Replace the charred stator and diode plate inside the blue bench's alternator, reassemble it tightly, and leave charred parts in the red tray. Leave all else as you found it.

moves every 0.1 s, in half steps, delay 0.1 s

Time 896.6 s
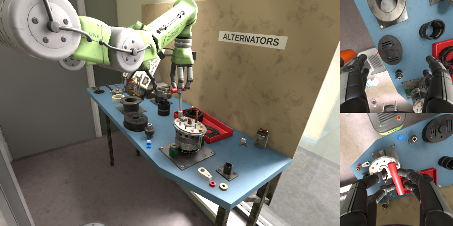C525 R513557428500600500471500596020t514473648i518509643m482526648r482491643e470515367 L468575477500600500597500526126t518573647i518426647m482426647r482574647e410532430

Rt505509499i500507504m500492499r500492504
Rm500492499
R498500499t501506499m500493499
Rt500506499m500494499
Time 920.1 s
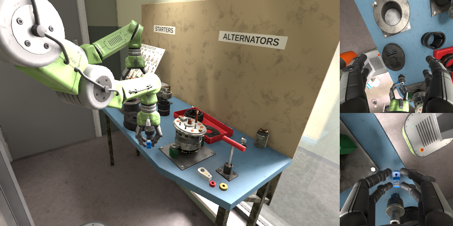C525 R483617423500600500400500491018t518482646i518516646m482517645r482483646e455533354 L462575486500600500597500526126t518573647i518426647m482426647r482574647e409533433

hold
Rm500504502
Rm500502501
Rt500503500i500497500m500498500r500502500
Rt500505500i500495500m500495500r500504500
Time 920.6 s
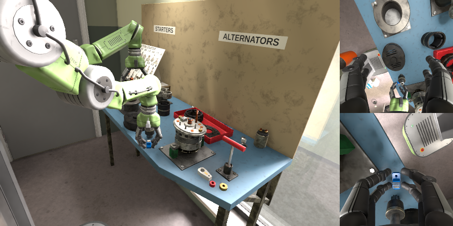C525 R483618423500600500400500491020t518482647i518518647m482519647r482482646e455534354 L462575486500600499597500526126t518573647i518426647m482426646r482574647e409533433

Ri500495500m500495500
Rt500505500i500495500m500495500r500504500
Rt500501500i500499500m500498500r500501500
Rt500503498i500494497m500493497r500506497
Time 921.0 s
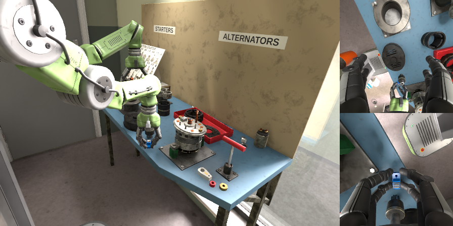C525 R483618423500600500400500491011t518487647i518513647m482515647r482484647e455534354 L462575486500600499597500526126t518573647i518426647m482426647r482574647e409533433

Rt501507496i500489494m500487494r500513494
Rt501512494i500482491m500480490r500520491
Ri500486494
Rt500504499i500494498m500485494r500515495
